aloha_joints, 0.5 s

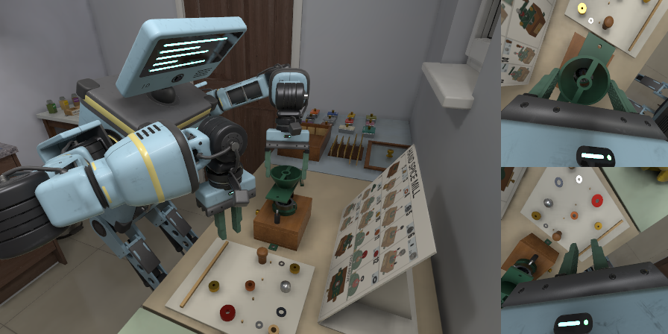R joints 142 52 -96 110 107 -96 88, 467 -252 182, 0 0 -100, -50 -87 0, 25. L joints 140 20 -94 93 110 -77 -3, 509 3 191, 7 -25 -97, -97 -26 0, 88. Torso joints 372. Base. Camera 704 -645 577, -37 80 -48, 91 41 -3
[2.439, 0.350, -1.646, 1.615, 1.917, -1.343, -0.051, 0.80, 2.480, 0.909, -1.676, 1.923, 1.868, -1.680, 1.538, 0.23, 0.372, 0.000, 0.000, 0.000]

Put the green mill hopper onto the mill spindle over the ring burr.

[2.385, 0.362, -1.670, 1.656, 1.859, -1.296, -0.031, 0.70, 2.480, 0.910, -1.676, 1.925, 1.868, -1.680, 1.538, 0.23, 0.372, 0.000, 0.000, 0.000]
